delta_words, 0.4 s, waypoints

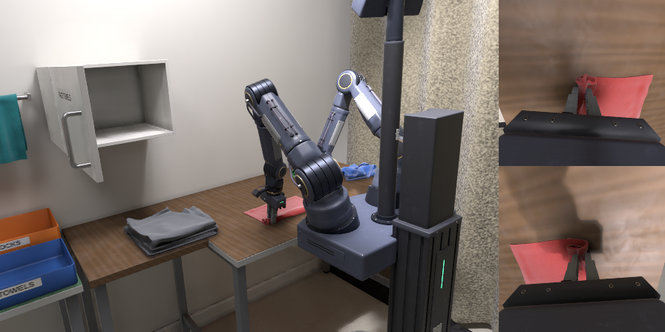R 249 643 1541, -9 99 15, 53 17 -83, 12. L 53 643 1415, -9 98 15, -52 -17 83, 14. Base. Camera 665, -2 28 96, 100 6 0

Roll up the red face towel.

R right 2 down 1 away 1 tipnear 3 tipright 2 close 3 L left 1 near 2 tipnear 3 tipright 2 close 3 B500500500
